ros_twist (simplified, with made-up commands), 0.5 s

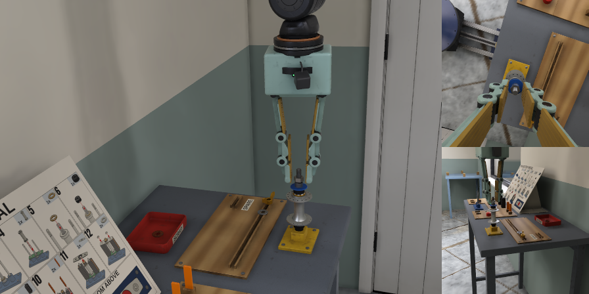R 763 -92 166, 0 0 -100, 99 17 0, 27. Camera 548 861 612, 34 -86 -37, -94 -35 -6

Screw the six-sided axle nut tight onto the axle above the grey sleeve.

twist: {linear: {x: 0.000, y: 0.000, z: 0.000}, angular: {x: 0.00, y: 0.00, z: 0.70}}
gripper: {position: 0.027}
